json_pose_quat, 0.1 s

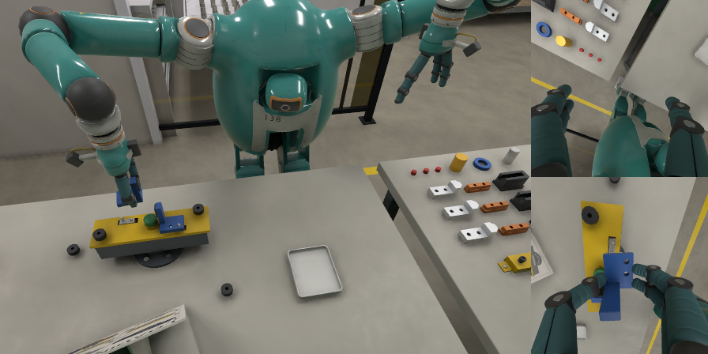R 381 -407 1009, -3 2 -100, -99 -13 3, 33, tips 0 -26 145, 12 25 146, -12 24 146. L 300 270 1152, 1 0 -100, 42 -91 1, 126, tips 0 75 145, 12 -74 147, -12 -74 147. Base. Camera 918 -227 1548, -70 15 -70, 19 98 2
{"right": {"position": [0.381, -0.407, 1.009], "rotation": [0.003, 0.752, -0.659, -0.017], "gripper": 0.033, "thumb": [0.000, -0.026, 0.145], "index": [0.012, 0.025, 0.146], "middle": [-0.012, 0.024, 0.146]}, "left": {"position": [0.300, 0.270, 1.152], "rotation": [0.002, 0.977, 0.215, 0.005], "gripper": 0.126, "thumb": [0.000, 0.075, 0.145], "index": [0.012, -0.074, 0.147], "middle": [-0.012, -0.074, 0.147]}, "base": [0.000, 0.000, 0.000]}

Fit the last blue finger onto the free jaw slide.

{"right": {"position": [0.402, -0.417, 0.997], "rotation": [0.002, 0.720, -0.694, -0.018], "gripper": 0.019, "thumb": [0.000, -0.007, 0.139], "index": [0.012, 0.011, 0.142], "middle": [-0.012, 0.010, 0.142]}}
